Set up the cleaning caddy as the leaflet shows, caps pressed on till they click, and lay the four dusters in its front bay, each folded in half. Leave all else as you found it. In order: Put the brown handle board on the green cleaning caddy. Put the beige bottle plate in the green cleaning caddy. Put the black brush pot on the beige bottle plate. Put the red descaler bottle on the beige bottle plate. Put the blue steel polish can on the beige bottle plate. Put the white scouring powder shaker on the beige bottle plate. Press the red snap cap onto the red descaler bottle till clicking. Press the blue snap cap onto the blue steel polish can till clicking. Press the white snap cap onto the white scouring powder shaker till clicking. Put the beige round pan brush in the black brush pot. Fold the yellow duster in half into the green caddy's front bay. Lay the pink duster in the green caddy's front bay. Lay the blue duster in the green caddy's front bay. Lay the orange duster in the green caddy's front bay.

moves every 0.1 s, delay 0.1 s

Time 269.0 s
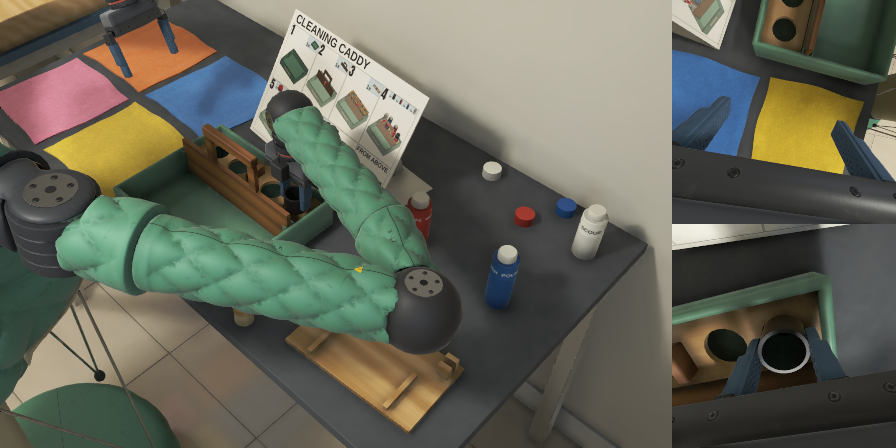C547 R479769513500600500570500429055e525706396 L402733580529592472431500427110e269713630

R498498499
R498496499
R499492499
R499486500
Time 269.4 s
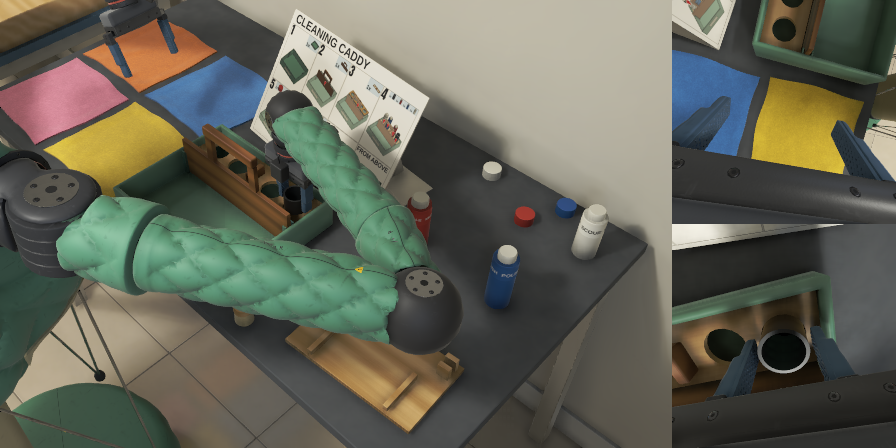C547 R479769512500600500570500429056e525706396 L402733580529592472431500427110e269713630

R499477500
R498472500e502492505
R499474500
R499480499
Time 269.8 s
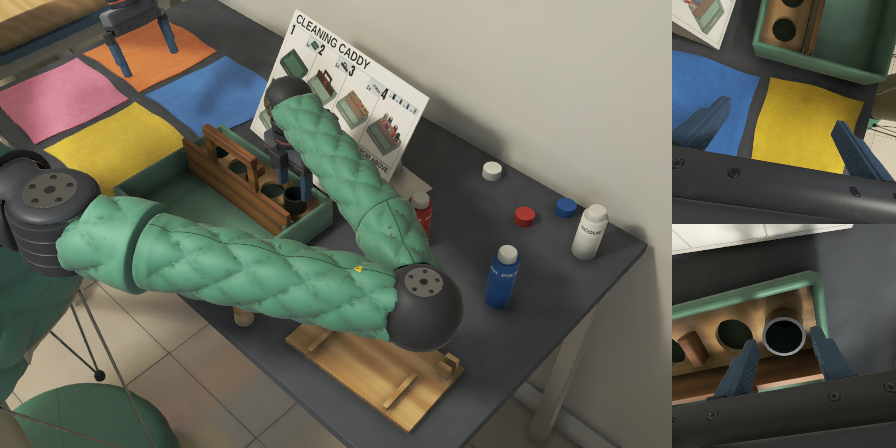C547 R479759513500600500570500429056e525703396 L402733580529592472431500427110e269712630

R499490499
hold
R499498500
hold
hold
